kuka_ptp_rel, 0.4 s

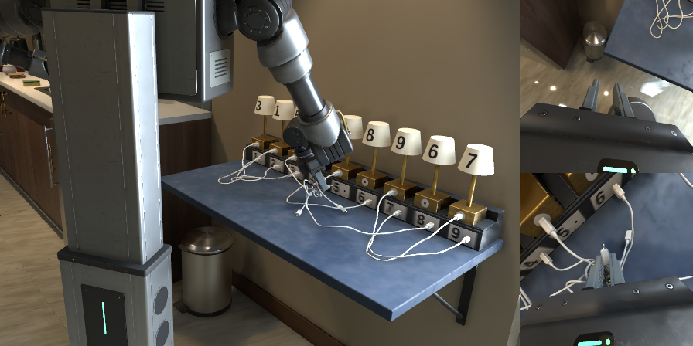R joints 25 23 -26 80 -66 -89 146, 529 -347 73, 23 -43 -87, -88 -48 0, 12. L joints 31 73 -66 130 -29 -41 89, 410 332 200, 53 -22 -82, -39 -92 0, 25. Torso joints 922. Base. Camera -891 -546 604, 91 26 -33, 29 -96 3

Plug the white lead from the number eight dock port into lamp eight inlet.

R: PTP_REL {A1 0.13, A2 -4.87, A3 4.60, A4 -4.86, A5 10.52, A6 -8.90, A7 0.47}
R: GRIP(6.8)
L: PTP_REL {A1 -0.11, A2 0.00, A3 -0.01, A4 -0.09, A5 0.20, A6 0.04, A7 -0.18}
